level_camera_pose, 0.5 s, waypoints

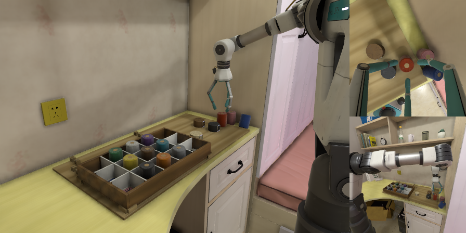R 241 386 1218, 6 99 8, 99 -5 -14, 60, tips 0 -37 199, 31 18 200, -31 18 200. Base. Camera 494, 0 34 94, 100 0 0
R560596555506599508599495486060t500500500i500500500m500500500 B500500500

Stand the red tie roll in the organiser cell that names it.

R560605555506599508599495486060 B500501500
